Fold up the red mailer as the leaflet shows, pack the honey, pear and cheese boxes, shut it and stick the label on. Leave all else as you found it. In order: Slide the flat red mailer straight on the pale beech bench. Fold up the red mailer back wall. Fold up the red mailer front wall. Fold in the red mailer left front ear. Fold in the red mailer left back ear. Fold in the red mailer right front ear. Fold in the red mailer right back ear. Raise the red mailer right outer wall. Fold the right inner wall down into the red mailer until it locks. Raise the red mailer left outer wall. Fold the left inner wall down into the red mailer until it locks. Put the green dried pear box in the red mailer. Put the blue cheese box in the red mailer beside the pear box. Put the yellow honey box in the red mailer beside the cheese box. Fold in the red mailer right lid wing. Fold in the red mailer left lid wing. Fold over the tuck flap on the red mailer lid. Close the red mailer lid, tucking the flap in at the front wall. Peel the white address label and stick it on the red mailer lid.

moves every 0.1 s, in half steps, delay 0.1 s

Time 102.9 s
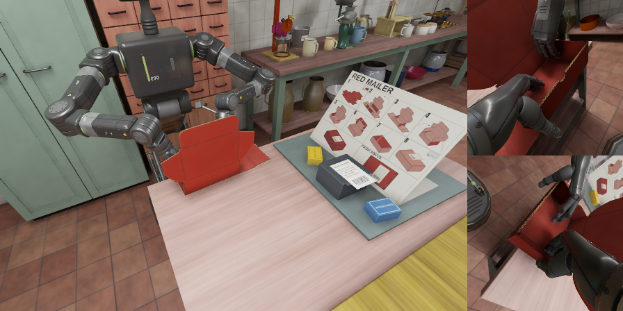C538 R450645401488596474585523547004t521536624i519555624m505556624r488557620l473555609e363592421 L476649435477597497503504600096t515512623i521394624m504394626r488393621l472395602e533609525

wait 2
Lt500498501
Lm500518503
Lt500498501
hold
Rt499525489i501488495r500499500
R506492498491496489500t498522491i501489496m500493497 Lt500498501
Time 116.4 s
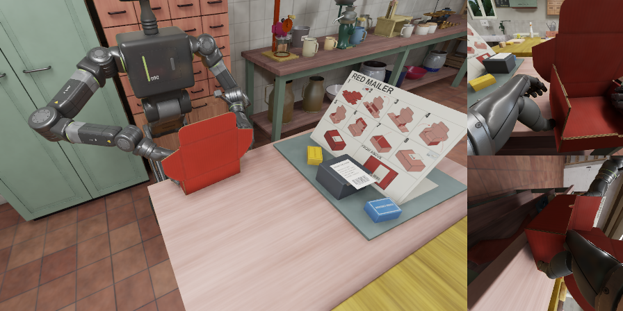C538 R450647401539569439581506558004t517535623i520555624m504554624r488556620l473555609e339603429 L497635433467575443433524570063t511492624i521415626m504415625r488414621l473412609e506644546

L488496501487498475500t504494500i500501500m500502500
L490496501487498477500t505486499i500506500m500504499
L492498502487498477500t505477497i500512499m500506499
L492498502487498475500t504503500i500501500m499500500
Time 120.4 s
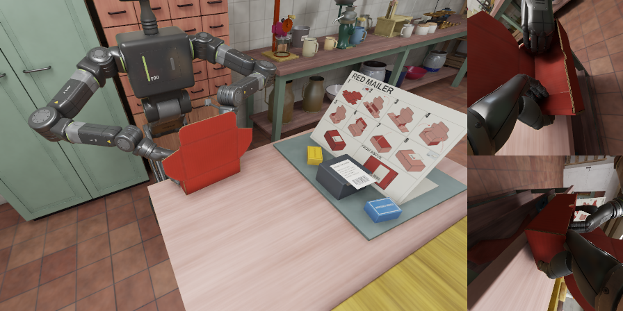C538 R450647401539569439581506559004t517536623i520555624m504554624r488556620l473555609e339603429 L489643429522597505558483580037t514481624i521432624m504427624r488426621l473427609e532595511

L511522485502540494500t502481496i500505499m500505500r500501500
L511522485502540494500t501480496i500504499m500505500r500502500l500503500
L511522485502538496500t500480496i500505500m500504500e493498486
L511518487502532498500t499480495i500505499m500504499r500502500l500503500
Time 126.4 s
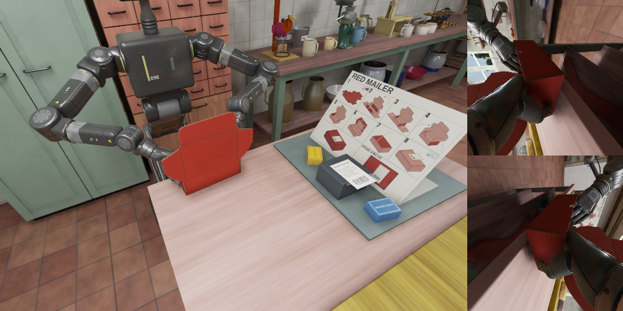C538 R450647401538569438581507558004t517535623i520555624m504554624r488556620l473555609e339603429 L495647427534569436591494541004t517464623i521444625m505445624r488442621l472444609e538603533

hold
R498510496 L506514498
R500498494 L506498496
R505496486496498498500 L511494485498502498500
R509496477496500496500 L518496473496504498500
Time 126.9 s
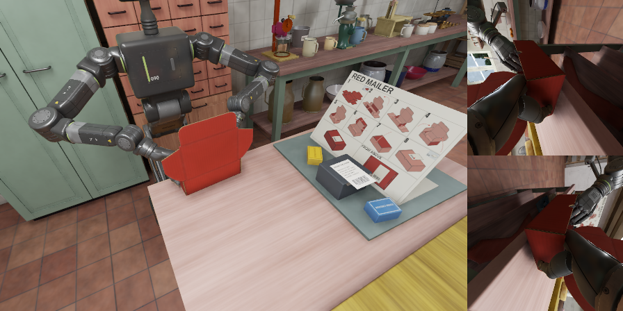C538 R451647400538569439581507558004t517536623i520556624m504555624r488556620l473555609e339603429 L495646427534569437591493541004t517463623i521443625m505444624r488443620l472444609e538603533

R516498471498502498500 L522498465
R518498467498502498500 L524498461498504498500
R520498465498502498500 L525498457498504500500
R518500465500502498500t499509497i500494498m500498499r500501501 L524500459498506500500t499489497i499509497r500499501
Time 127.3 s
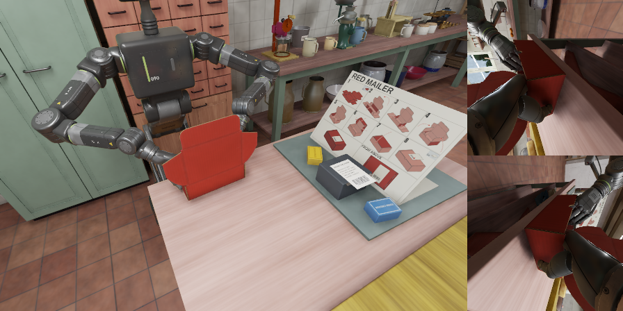C538 R454646394537568437582507556004t517537623i521556624m504555625r488556620l473555609e342603428 L500646419533568435592493539004t517462623i521443625m505444624r488443620l472444609e538601529

R518500471500502498500t499511496i500493498m500497499 L520500463t498491497i499508497m500503499
R513498475498502498500t499514495i500492497m500497498e518494493 L518498469500504500500
R509500486t499516494i500491497m500496498r500499500 L511500483t499488496r500501500
R502500496 L504498494t498491497i500507497
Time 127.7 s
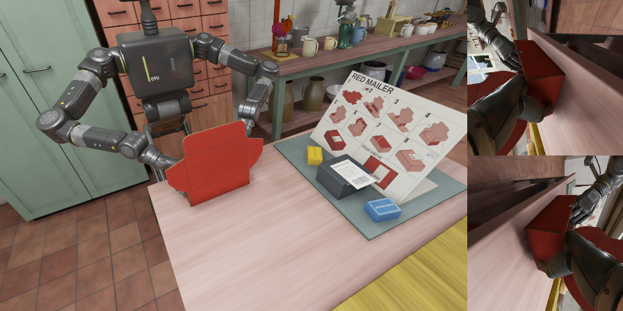C538 R457646388535568436584507554004t517536623i521556625m504555624r488558621l473555609e347602426 L503646412531569434593493536005t517463623i521442625m505443625r488442621l472444609e537599524

Ri499490496m500495498l500499500
Rr500499500 Lt499490496i500508497r500501500
Lt499488496i499510497m500504498
Rt500508497i500495498m500498499 Lt499494498i500505498m500502499
R500498502t501500500i501500500m500501500r500501500l500501500 L500498502t500501500i500500499m500501500r500499500
R500496502t500499500i501501500r500502500l500502500 L500494502i500499500m500499500r500498500l500499500
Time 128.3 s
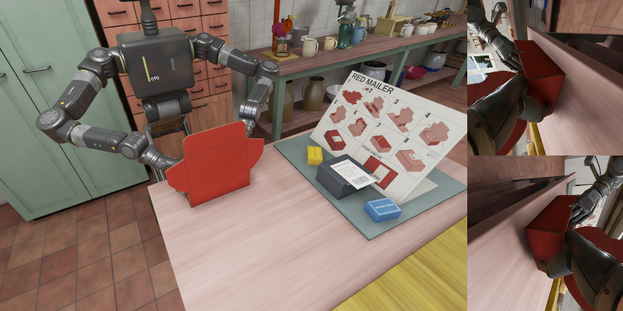C538 R457646387535568436584507554004t517536623i521556624m504555624r488556621l473554609e348602426 L504646412531568434593493536005t517463623i521442625m505443625r488444621l472444609e536599523

R500490502t500499500i500502500m500502500r500503500l500503500 L500490502t500502500i500498500m500498500r500497500l500498500
R498472504t499499500i500502500m500503500r500503500l500503500 L498472504t500502500i500498500m500497500r500497500l500497500
R496448506t499498500i500503500m500503500r500503500l500503500 L496450508t500503500i500497500m500497500r500497500l500496500
R491426516t499491500i500509500m500511500r500509500l500509500 L491426516t499509500i500492500m500491500r500491500l499489500
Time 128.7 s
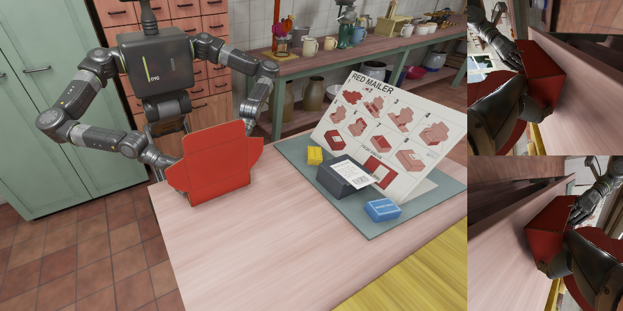C538 R457644387536568436584507554009t518534624i521559625m504557625r488559621l473557609e348601426 L504644412531568434593493536010t517465623i521440625m505441625r488441621l472443609e537598523

R486412527t498485500i500514500m500512500r500513500l499516501 L485412525t499515501i500487500m500487500r500485500l500483500
R466418528508512498500t498482501i500518501m500517501r500516501l499518501 L499406548504496502500t498519501i500483500m500484500r500481500l500480500
R431444518524532497500t499484501i500516501m500515501r500512501l499518501 L528410576514490509500t499516501i500485500m500485500r500485501l501486500
R405468509536546498500m500512500r500512500l501513499 L555416595521484515500m500489500r500490500l501492499e530444576
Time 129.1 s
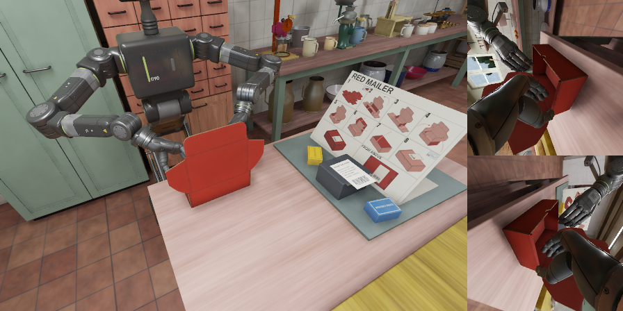C538 R454629391535569436585506552036t516520624i521573625m504570625r488572621l472572610e343595425 L502628417531569434593493537037t516479624i521427625m504428625r488426621l472425610e540591527

R395476506542552496500m500507500 L562418602523482517500t500505500l500494499e525444584
R395476506542554496500 L564418604523482517500
R396476504542554496500 L564420604525482517500l500497500
R398476504542552496500 L564420602525482517500
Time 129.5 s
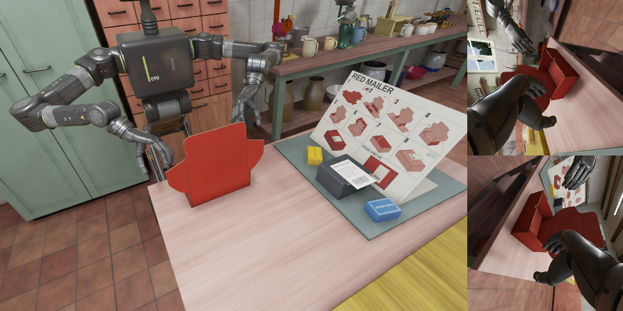C538 R433624393516584448598493520057t515511625i521582626m504583625r488583621l473585609e328591430 L514611437530580449588497547056t515489624i521417625m504417625r488416621l472415609e545581543

R396476502542552496500 L564418602525480517500
R396478502540552498500 L564418600525480517500
R394476502540554498500 L564418602525482517500
R394476502542554498500 L566418602525482517500
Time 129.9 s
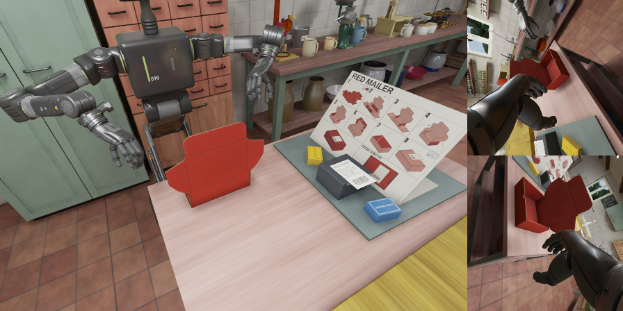C538 R412620395504596471598491481057t515510625i521583626m504583625r488584621l473585609e314586438 L527596458525591466582499557057t515489624i521417625m504417625r488416621l472414609e546574558

R392478502542554496500 L566418602525482517500
R416482501532540498500 L564420602525480517500
R454490501518522499500 L566420602525480517500
L553436581519486515500
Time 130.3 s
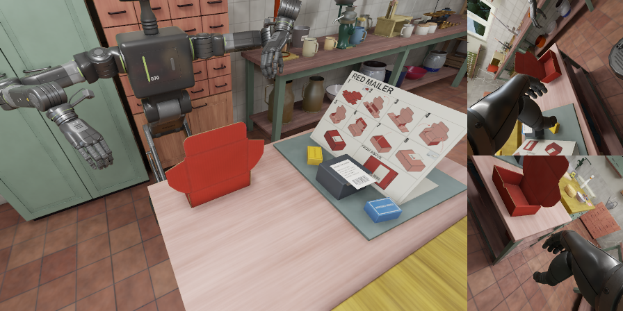C538 R391616396500600498585499447057t515510625i521583626m504583625r488584621l473585609e303580447 L539580479517597484574498567057t515489624i521417625m504417625r488416621l472414609e545570566

L530466542
L509490511504498502500
hold
hold
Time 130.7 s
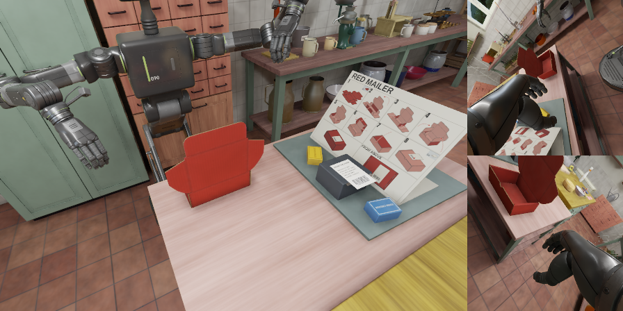C538 R390615396500600500583500445057t515510625i521583626m504583625r488584621l473585609e303579448 L546572490511599493570497571057t515489624i521417625m504417625r488416621l472414609e545568567

hold
hold
L500498502
R498498502
hold
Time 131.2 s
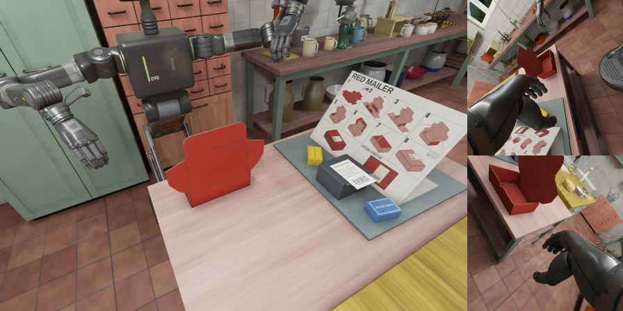C538 R390615396500600500583500445057t515510625i521583626m504583625r488584621l473585609e303579448 L546572490511599494570497571057t515489624i521417625m504417625r488416621l472414609e545568567

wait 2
Lt500501500i500499500
Lt500505501i501493501m500496501r500507499l500502500
Lt500513500i501488501m500489501r500526489l502518499
Lt500519499i502481500m501482501r502542465l506540485
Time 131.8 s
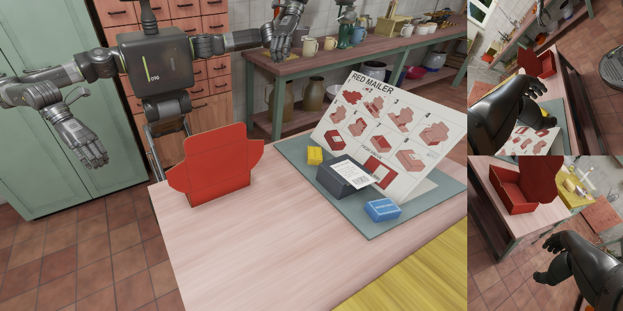C538 R390615396500600500583500445057t515510625i521583626m504583625r488584621l473585609e303579448 L546571490511599494570497571064t515492625i521413626m504415626r488421621l473416609e545568567

Lt500517498i502484498m502481499r503534451l506542464
Lt500511498r502516461l503525456
Lm501494499l501507467
Lr500500496l501501488
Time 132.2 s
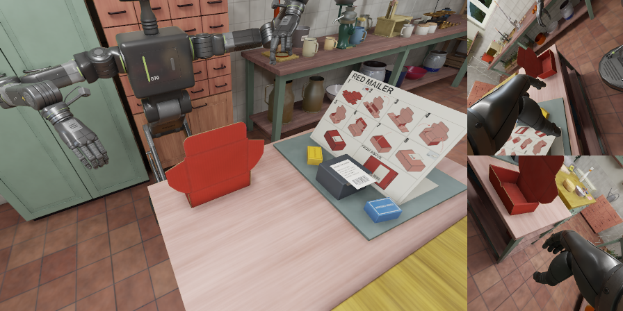C538 R390615396500600500583500445057t515510625i521583626m504583625r488584621l473585609e303579448 L546571490511599494570497571096t515511623i523398625m506394625r490460571l478461569e545568567

Lr500500496l501500495
Lr500500498
Lr500500498l500500498
Lr500500499l500500499 B500502499
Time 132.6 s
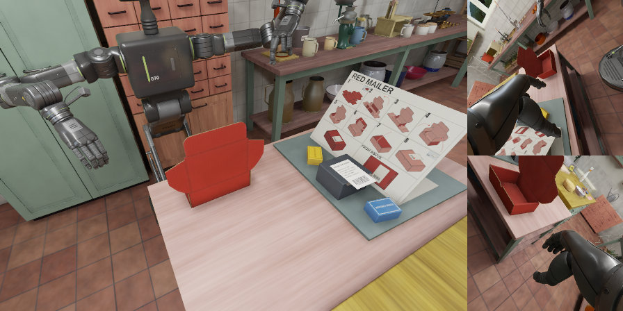C538 R390615396500600500583500445057t515510625i521583626m504583625r488584621l473585609e303579448 L546571490511599494570497571096t515512623i523398626m506394625r490460567l479461560e545568567

B501508496
B502517492
B503525488
B505533485
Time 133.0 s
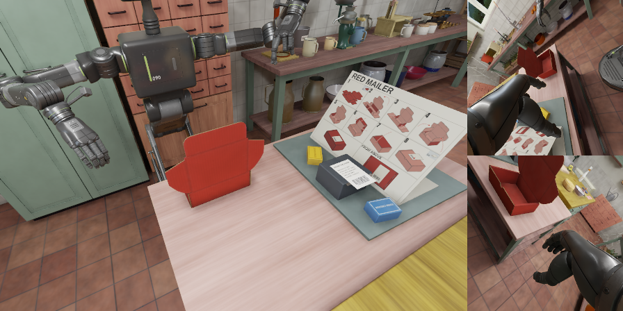C538 R391616398501600500582500443057t515510625i521583626m504583625r488584621l473585609e305579450 L549571489511599494571496570096t515512623i523398626m506394625r490460566l479461560e548568566

B506540482
B506547479
B507552476
B508556474
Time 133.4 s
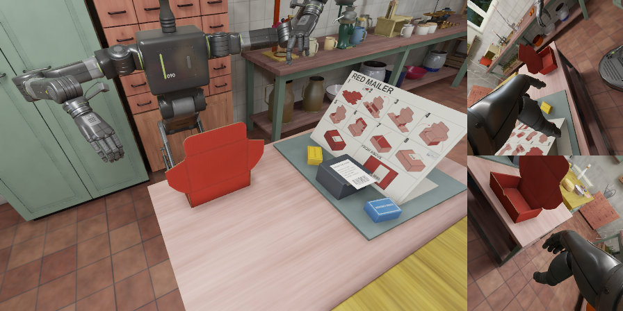C538 R401615405500600500579500439057t515510625i521583626m504583625r488584621l473585609e316579461 L564571488511599493575497566096t515512623i523398626m506394625r490460566l479461560e565568564

B509561471
B509564470
B510567469
B511568469
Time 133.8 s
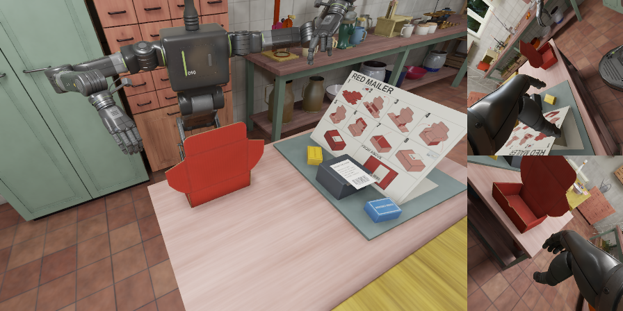C538 R415615415500600500574500432057t515510625i521583626m504583625r488584621l473585609e335579477 L584571483510599492580497560096t515512623i523398626m506394625r490460566l479461560e591568559

B511568468
B510567468
B509566469
B509563471
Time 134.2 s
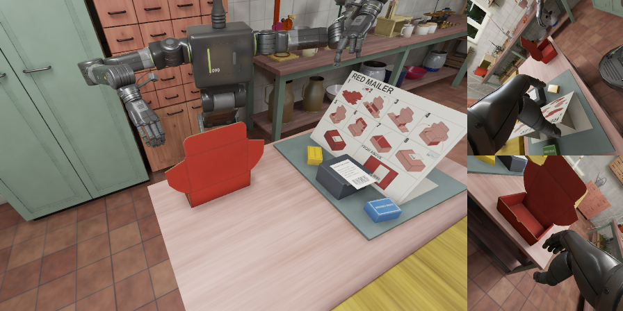C538 R432615423500600500567500426057t515510625i521583626m504583625r488584621l473585609e358579493 L607572475509599491586497552096t515512623i523398625m506394625r490460566l479461560e621568551

B509560472
L498498500 B508556474
B507551476
B506544479
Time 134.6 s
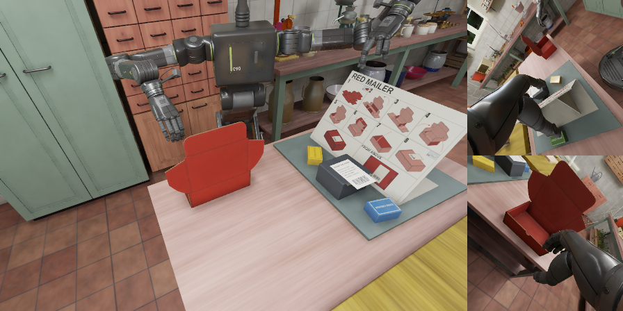C538 R448615430500600500561500421057t515510625i521583626m504583625r488584621l473585609e379579505 L626572468508599490589497545096t515512623i523398625m506394625r490460566l479461560e646568541

B506537482
B504531486
B503524489
B502516493
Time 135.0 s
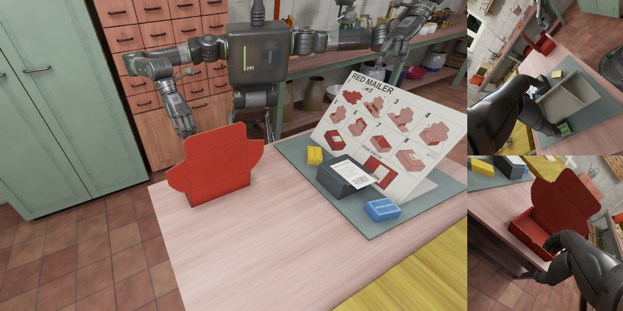C538 R457615433500600500557500418057t515510625i521583626m504583625r488584621l473585609e394579513 L637572462508599490592497540096t515512623i523398625m506394625r490460566l479461560e662568534

B501508496
hold
hold
hold
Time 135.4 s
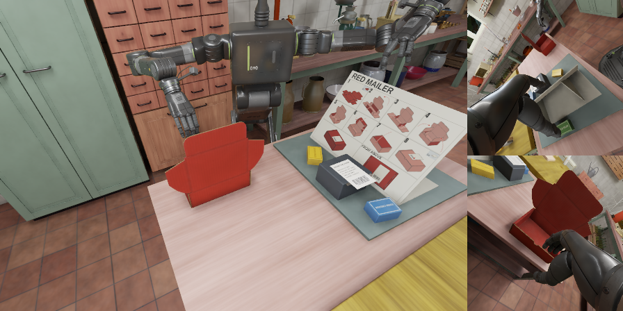C538 R458615433500600500556500417057t515510625i521583626m504583625r488584621l473585609e397579514 L639571461508599490592497539096t515512623i523398625m506394625r490460566l479461560e666568532

hold
hold
hold
hold
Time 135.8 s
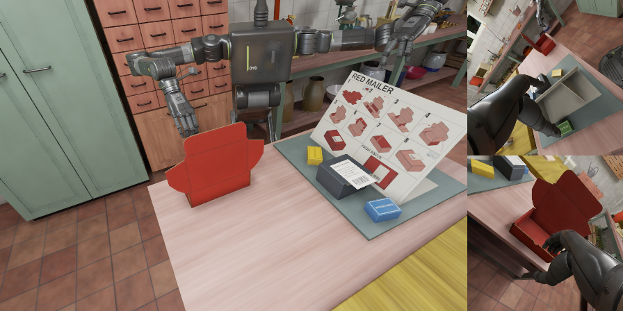C538 R458615433500600500556500417057t515510625i521583626m504583625r488584621l473585609e397579514 L639571461508599490592497539096t515512623i523397625m506394625r490460566l479461560e666568532

hold
hold
hold
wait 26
L519542479498506506500t500496501i500501500m500502500
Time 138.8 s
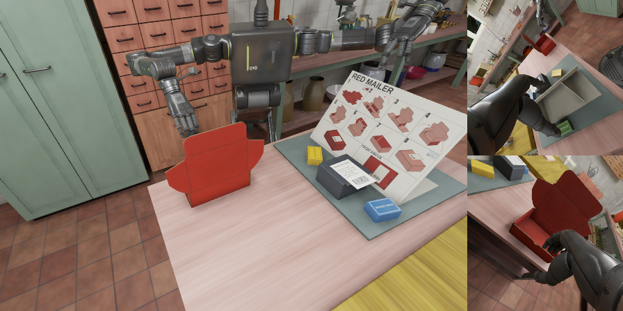C538 R458615433500600500556500417057t515510625i521583626m504583625r488584621l473585609e397579514 L639571461508599490592497539096t515512623i523396625m506394625r490460566l479461560e666568532

L537584458495510512500t500488501i500506500m500507500
L547612447497508510500t500483501i500511500m500513500
L547610445m500513500
L541608442502500496500t500494500i500509499m500512500
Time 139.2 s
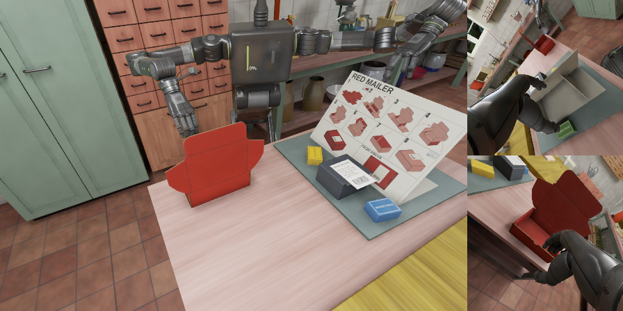C538 R458615434500600500556500417057t515510625i521583626m504583625r488584621l473585609e397579514 L644585454502599488594503535084t515501624i523404626m506401625r490460566l479461560e667572533

L539606442503496490500t500497500i500505500m500505500
L535606442503494486500t500497500i500501500m500501500
L537606442503492486500t500499500i500501500m500502500e487518455
L538604440505492488500e481518447
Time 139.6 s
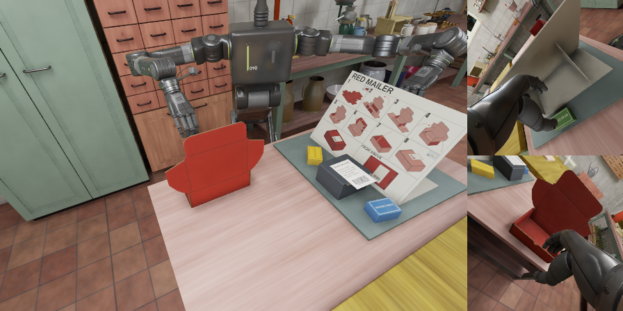C538 R458615433500600500556500417057t515510625i521583626m504583625r488584621l473585609e397579514 L653608442506599490593498537068t515494624i523412625m506411625r490460566l479461560e665577526

L535596442503494488500
L520564461502496492500
hold
hold
